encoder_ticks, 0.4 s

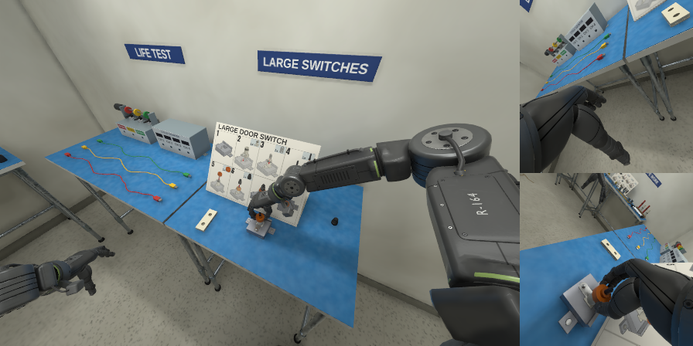R joints 104 38 -128 105 101 -23 -11, 501 -87 60, -1 -1 -100, 37 93 -1, 23, tips 11 22 104, 20 58 106, 5 57 105, -8 33 53, -18 33 48. L joints -11 103 -27 123 32 -27 73, 416 386 36, 0 0 -100, -100 0 0, 81, tips 13 10 103, 18 -89 104, 3 -90 105, -11 -90 102, -24 -88 86. Torso joints 731. Base. Head -10 40. Camera 150 -27 567, 75 -13 -65, -17 -99 -1
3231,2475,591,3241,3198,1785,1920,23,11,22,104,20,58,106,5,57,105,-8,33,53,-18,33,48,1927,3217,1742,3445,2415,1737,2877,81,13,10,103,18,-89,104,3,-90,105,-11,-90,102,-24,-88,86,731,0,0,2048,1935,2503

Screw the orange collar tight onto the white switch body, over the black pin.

3177,2489,670,3373,2572,1539,2847,9,14,40,99,18,46,103,5,49,102,-8,34,51,-17,33,45,1928,3219,1742,3447,2414,1737,2879,81,13,10,103,18,-89,104,3,-89,105,-11,-90,102,-24,-88,86,731,0,0,2048,1934,2503
